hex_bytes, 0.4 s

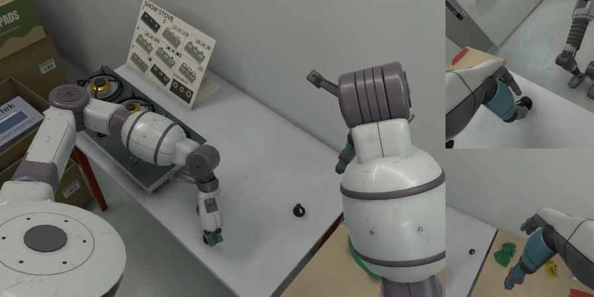R 286 601 486, 0 100 0, 77 0 63, 119, tips 21 -14 152, 30 130 154, 6 130 155. L -29 1147 571, 1 100 -2, -31 2 95, 17, tips 22 -32 153, 23 -84 155, 9 -54 93. Base. Camera 1183, 1 78 62, 100 -1 0

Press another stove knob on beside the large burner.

8008008008008008000008008008008008008008008008007FC7FE84D800800800EE38037BA800801841801800800800800800800
